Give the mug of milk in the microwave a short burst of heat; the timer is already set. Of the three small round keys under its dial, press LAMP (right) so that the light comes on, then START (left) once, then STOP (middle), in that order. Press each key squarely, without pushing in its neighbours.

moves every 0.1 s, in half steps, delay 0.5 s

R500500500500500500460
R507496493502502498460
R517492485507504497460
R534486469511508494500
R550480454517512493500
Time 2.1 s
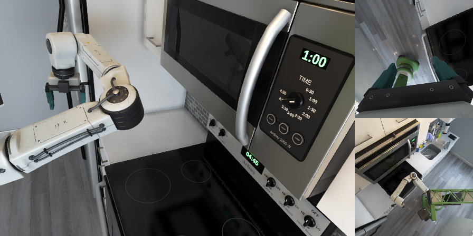C533 R412625440495600503597504525094e474583383

R567474440522518490460
R576470432524520488460
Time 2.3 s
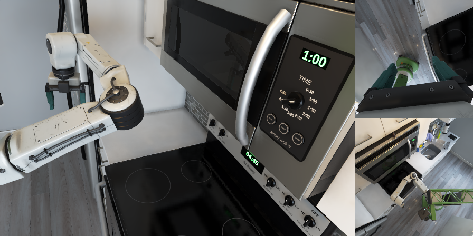C533 R412625440495600503597504525094e474583383

R581468430527520486460
R581466428527520486460
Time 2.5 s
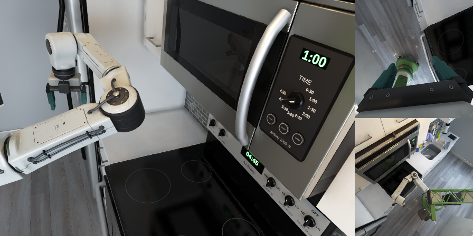C533 R416623437497600508597501522088e476582376

R581466428527520486460
R583466429525520486460
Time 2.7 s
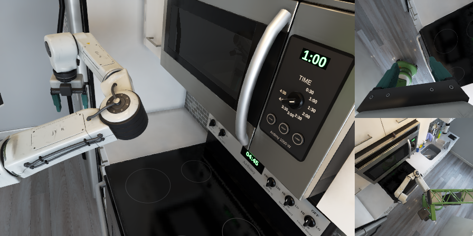C533 R421621433500599514598497518074e478581371

R585466429525520486466
R585466429527520486500e473558384
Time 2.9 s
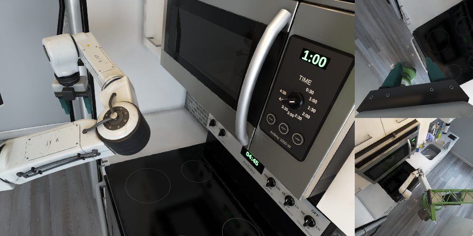C533 R430618425506597523599491510056e480581357

R583466429527522486500
R585466429527522486500
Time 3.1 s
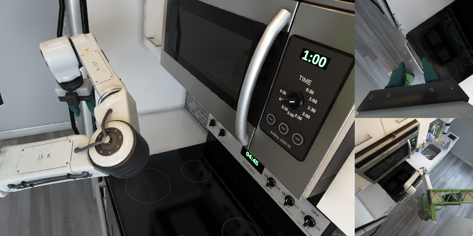C533 R438614418513594533599486501038e481582341

R585466429527520486500
R585466429527520486500
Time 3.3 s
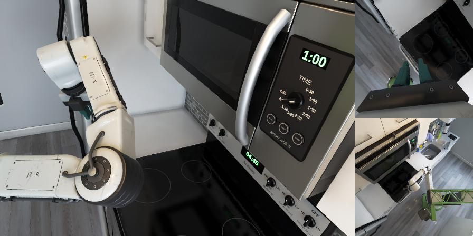C533 R448611410520589540598481492020e480586326

R585464429527520486500
R587464429527520486500
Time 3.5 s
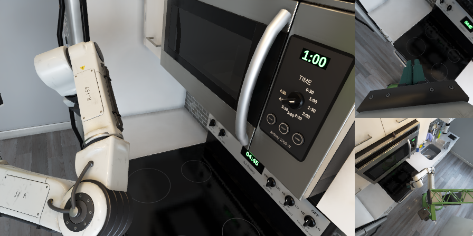C533 R457607403528584547596478483002e477592313

R589466430527522486500
R589464430527522486500
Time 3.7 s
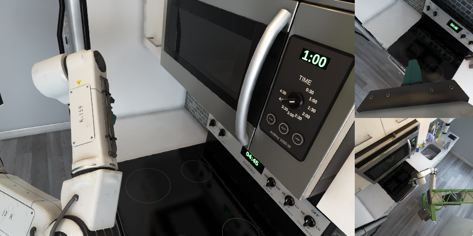C533 R466603395536577553593476473000e473600302

R587464431527522486500
R589464432527520486500
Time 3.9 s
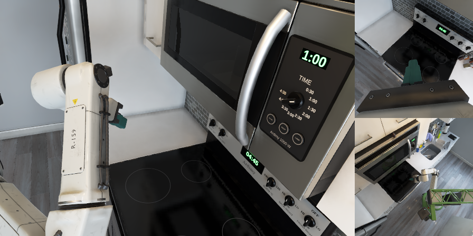C533 R475600388543569558590474464000e469608293

R591466432527520486500
R591466430527522486500
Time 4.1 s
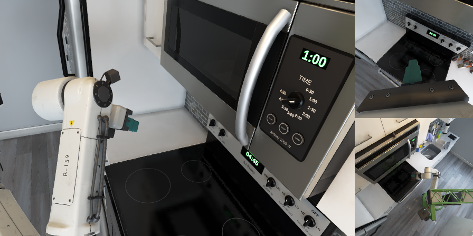C533 R485596380551561561585474455000e464615287

R590464434527522486500
R592464436527520486500
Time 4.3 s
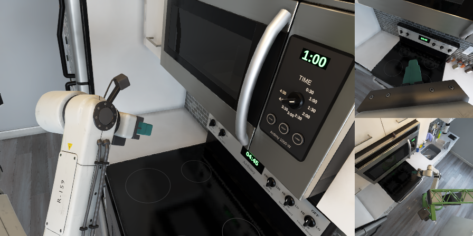C533 R494592373558552562580475446000e460622283

R596466437527520486500
R597466439527522486500
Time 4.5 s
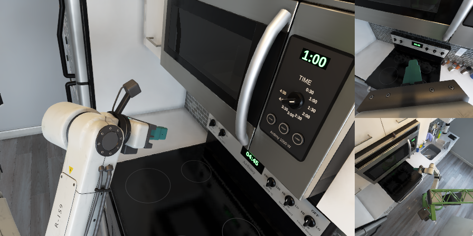C533 R504588366565543563575478438000e457628281

R592468447527522486500
R589472454525520486500
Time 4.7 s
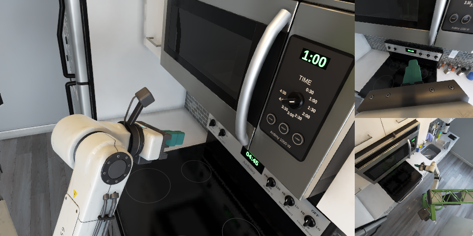C533 R514585358572534561568481430000e455633281

R577476464520516489500
R559480475515512492500
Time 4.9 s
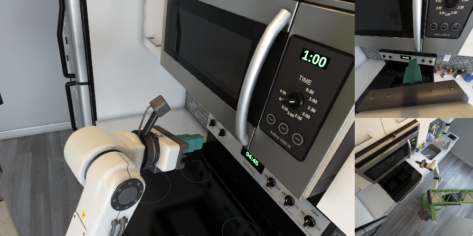C533 R527580350579522557561486422000e455638282

R539486486511508494500
R521494495507504495500
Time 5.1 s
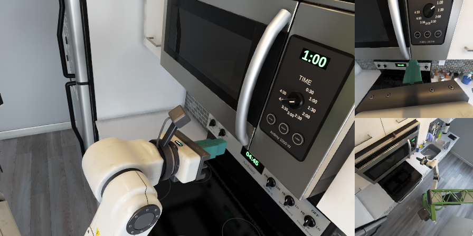C533 R535577345583515554555490417000e456639283

R508498499
hold
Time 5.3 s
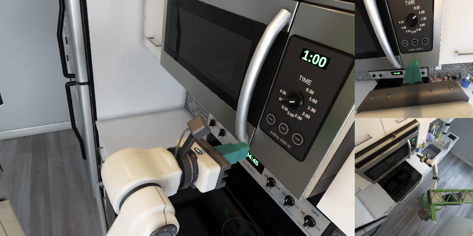C533 R546574340587505548548496413000e458641287

hold
hold
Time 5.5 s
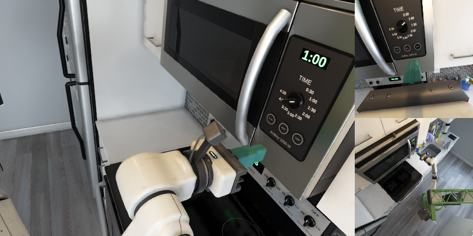C533 R550573338589502546546499411000e459641288

hold
R515488505500502500500
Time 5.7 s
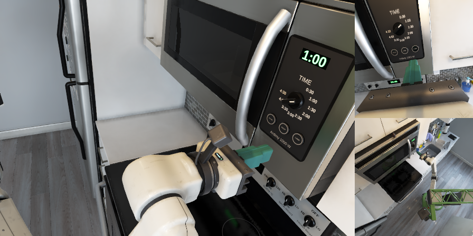C533 R552572338589500545545500411000e460642289

R533478508
R545474512
R546476514
R540482513
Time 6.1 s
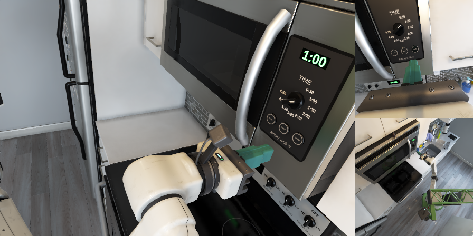C533 R552572338589500545545500411000e460642289

R531490511
R521496510
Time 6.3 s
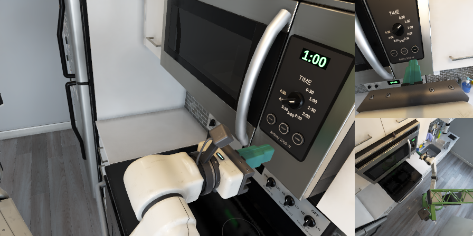C533 R553571338589500545545500411000e461641290

R515498509
R512500504
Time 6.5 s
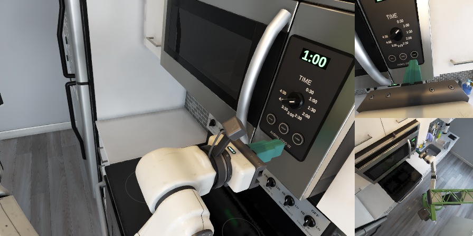C533 R558569339590500545545500410000e464637291

R510498504
hold
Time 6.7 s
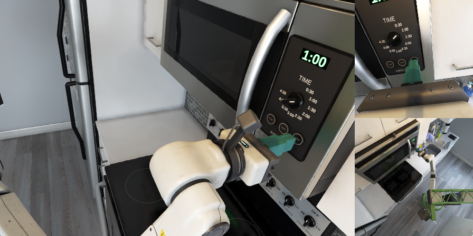C533 R563566341590500545545500410000e467633294

hold
R494498497
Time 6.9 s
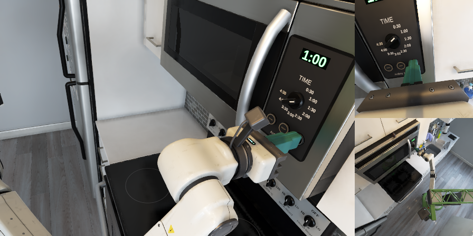C533 R565566342590500545545500410000e467633295

R483498493
R470498495
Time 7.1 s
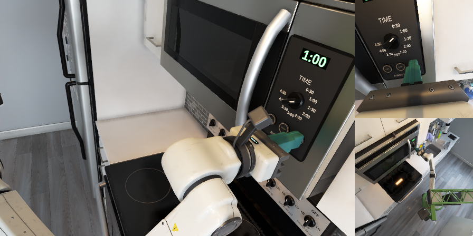C533 R566566342590500544544500410000e468632295

R465500504
R463500524
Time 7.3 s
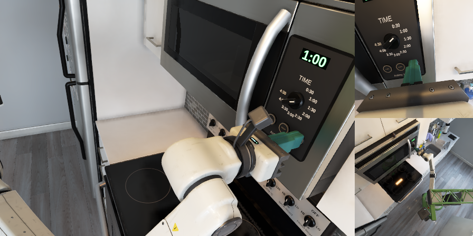C533 R566566342590500545545500410000e468632295

R464500545
R470498556
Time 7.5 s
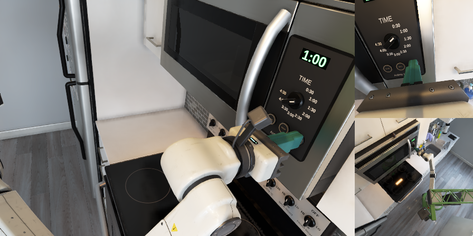C533 R565566342590500544544500410000e468632295

R480498558
R494498548
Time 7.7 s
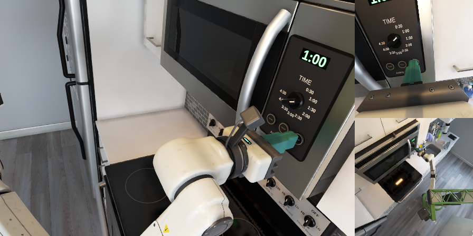C533 R562566342590500544544500410000e467633294

R505500533
R511500520
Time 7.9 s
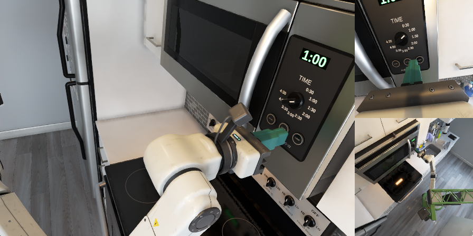C533 R558566345590500544544500410000e466634293

R514500513
R515500507
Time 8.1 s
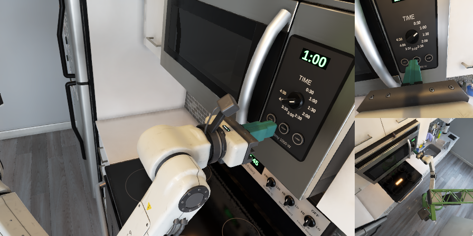C533 R555566353590500544544500410000e467634295

R513500504
R510500504
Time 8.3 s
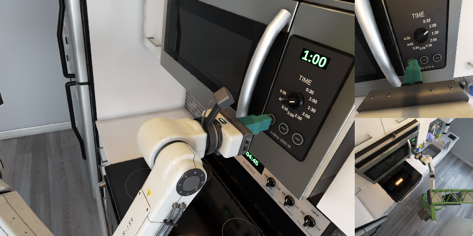C533 R555566356590500544544500410000e468634296

R507498505
hold
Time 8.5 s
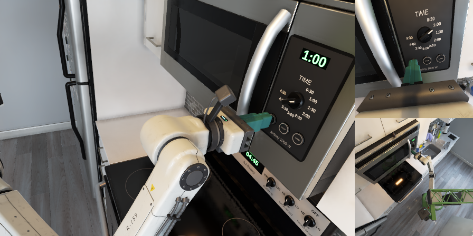C533 R556566358590500544544500410000e469634297

hold
R494498499500500500500
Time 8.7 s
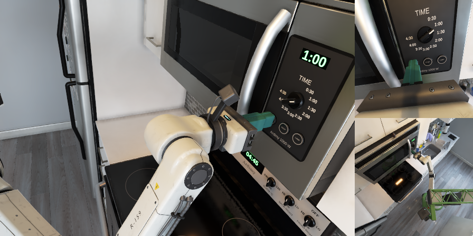C533 R558566358590500544544500410000e469633298

R483498491
R477498482
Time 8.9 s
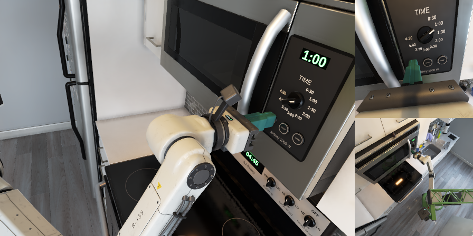C533 R558566358590500544544500410000e470633298

R480500472
R493500466
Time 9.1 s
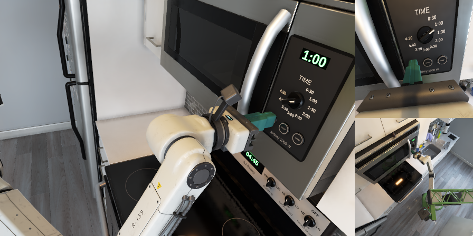C533 R558566358590500544544500410000e470633298

R508500465
R519500471
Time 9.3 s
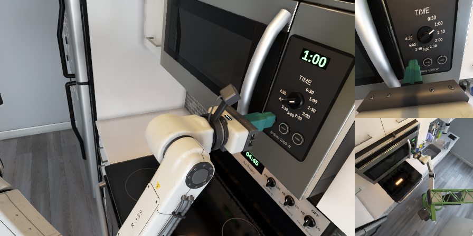C533 R557566358590500544544500410000e470633298

R525498482
R525498498
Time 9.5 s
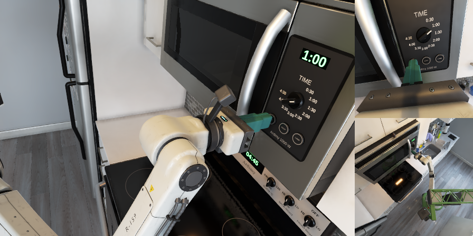C533 R555566355590500544544500410000e468634296

R521500506
R517500507
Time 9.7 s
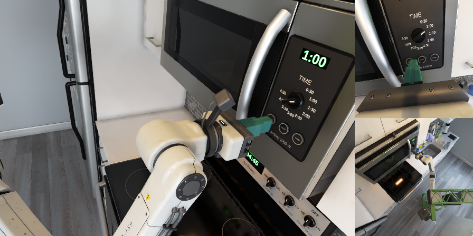C533 R555566352590500544544500410000e467634295

R513500506
R510500504
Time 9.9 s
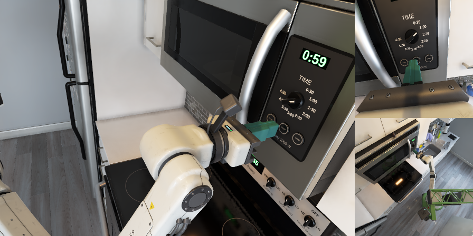C533 R558566349590500544544500410000e467634295

R508500503
hold
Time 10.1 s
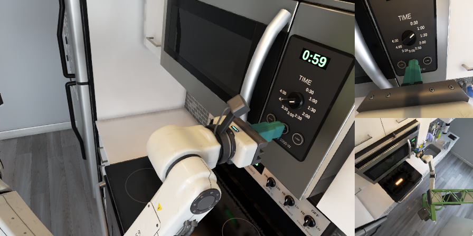C533 R560566350590500544544500410000e468633295

hold
R491500494500500500540
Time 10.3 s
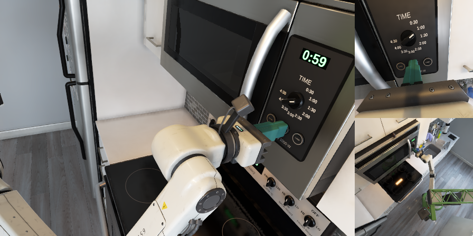C533 R562566350590500544544500410000e468633296

R472500487500500500540
R447498475500500500540
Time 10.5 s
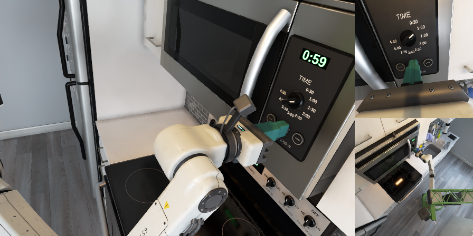C533 R562566351590500544544500410000e469633297

R430498468500500500540
R421498462500500500540
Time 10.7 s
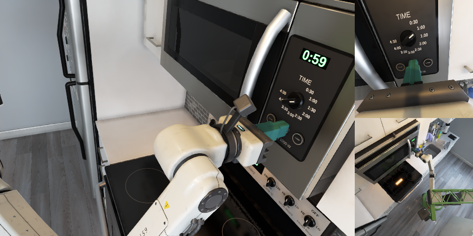C533 R562566351590500544544500410000e469633297

R420500460500500500540
R425500463500500500540
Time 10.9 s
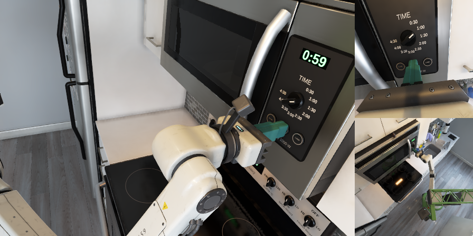C533 R561566350590500544544500410000e468633296

R434498469500500500540
R453498478500500502540
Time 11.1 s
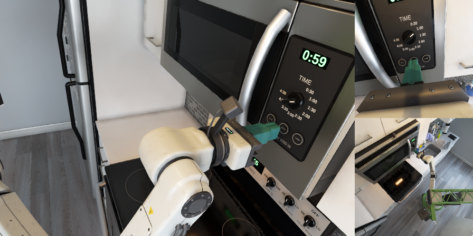C533 R554566347590500544544500410004e466635294

R470500485500500502540
R485498495500498500540
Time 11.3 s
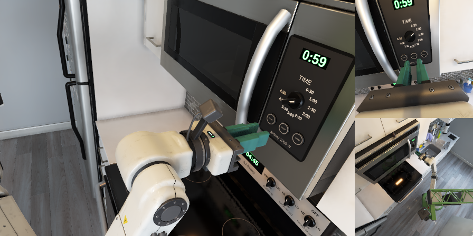C533 R544566341590500544544500410027e460638288

R496500499
hold
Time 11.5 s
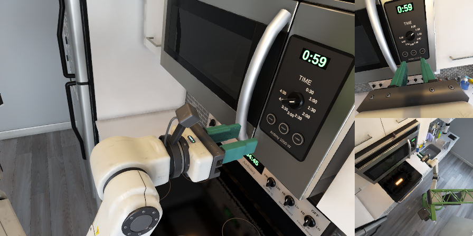C533 R538566339590500544544500410040e458639286

hold
hold
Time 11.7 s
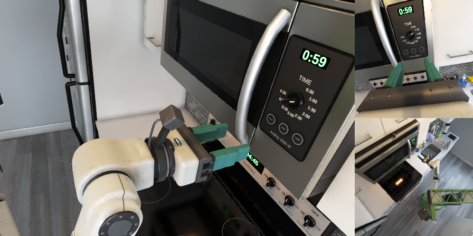C533 R533566336590500544544500410063e455640283

hold
hold
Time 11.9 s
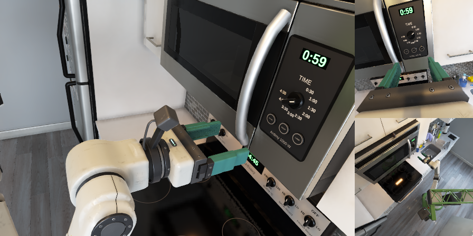C533 R532566336590500544544500410076e454640283

hold
hold
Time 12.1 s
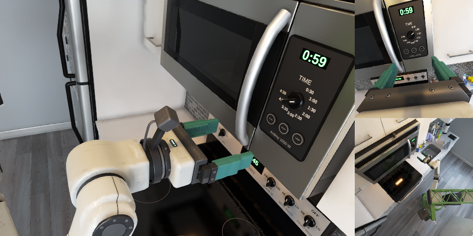C533 R532566336590500544544500410094e454640283

hold
hold
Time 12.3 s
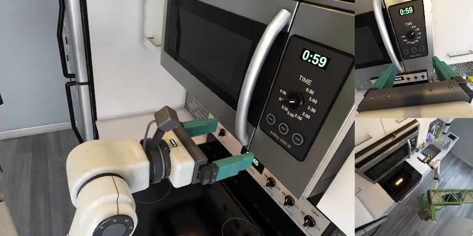C533 R533566336590500544544500410094e454640283

hold
hold
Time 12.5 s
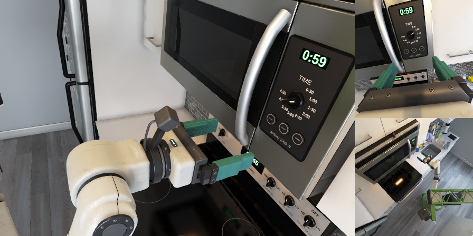C533 R533566336590500544544500410094e454640283

hold
hold
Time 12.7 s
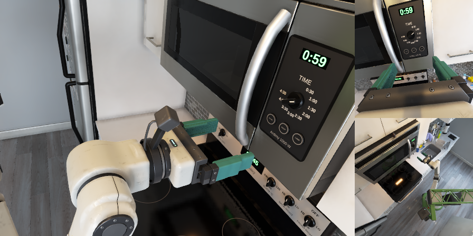C533 R533566336590500544544500410094e454640283

hold
hold
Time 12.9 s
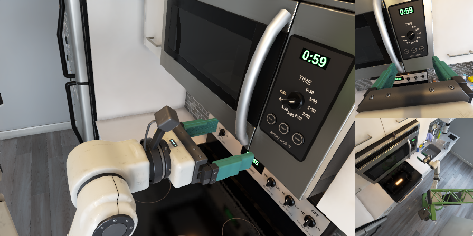C533 R533566336590500544544500410094e454640283

done
